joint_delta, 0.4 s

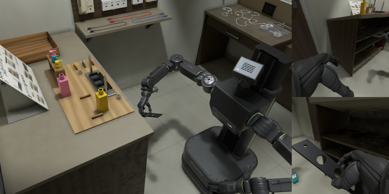R joints 65 89 -73 109 119 -42 6, 463 -319 589, -10 57 -82, 98 18 0, 37, tips 12 12 104, 20 61 105, 6 61 104, -9 36 47, -18 35 43. L joints 132 91 -131 116 119 -49 11, 432 281 639, -17 -57 -81, -96 28 0, 78, tips 13 6 104, 20 -84 105, 5 -85 105, -8 -34 55, -18 -32 50. Torso joints 310. Base. Camera 1073 581 1698, -41 -63 -66, -86 52 4

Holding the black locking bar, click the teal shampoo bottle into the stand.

R471499520499501507494485t502524495i499490498m499488496r500500500l500500500 L475500514499501508493501t500501500i500500500m500500500r500500500l501501499 T465 B500500500
